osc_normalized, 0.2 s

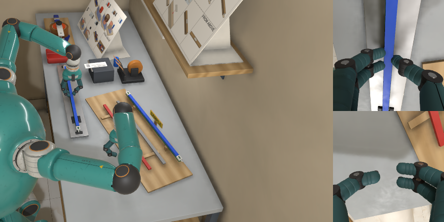R 401 -228 109, 0 -1 -100, 87 -49 1, 22, tips 0 -21 130, 12 19 131, -12 19 131. L 416 304 39, -5 3 -100, 96 -26 -6, 8, tips 0 13 145, 12 -12 146, -12 -12 146. Base. Camera -171 -1181 1310, 48 60 -64, 84 -53 13

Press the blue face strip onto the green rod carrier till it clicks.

[0.000, 0.000, 0.000, 0.000, 0.000, 0.000, 0.64, 0.000, 0.000, 0.000, 0.000, 0.000, 0.000, 0.000, 0.000, 0.000, 0.002, 0.003, -0.016, -0.013, -0.001, -0.001, 1.00, 0.000, 0.000, 0.000, 0.000, 0.000, 0.000, 0.000, 0.000, 0.000, 0.000, 0.000, 0.000]
